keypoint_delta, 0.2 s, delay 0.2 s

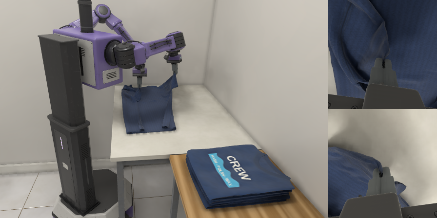R 107 472 1577, 17 98 3, 89 -15 -42, 4. L -136 554 1493, 0 100 0, 99 0 10, 3. Base. Camera 638, 2 44 90, 100 -6 0

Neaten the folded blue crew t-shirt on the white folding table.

R502500501507499499499500503 L479474505496500499505500499 B500500500
